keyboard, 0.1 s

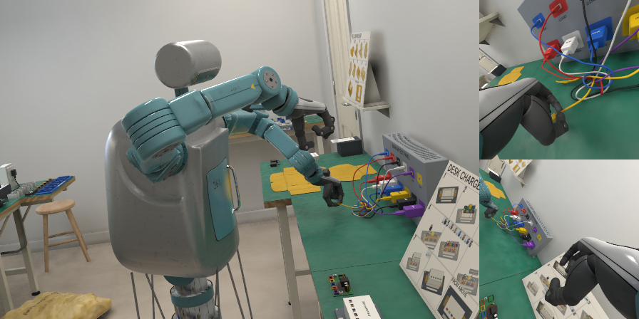R 152 252 1287, 22 97 13, 82 -26 50, 18, tips 17 24 106, 17 70 108, 7 43 74. L 252 592 1873, 12 99 -11, -66 0 -75, 0, tips 17 -37 106, 19 -52 108, 6 -44 64. Base. Camera 1424, -3 20 98, 99 15 0

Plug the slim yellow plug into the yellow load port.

R> x1 L> d1 r9 s5 e5
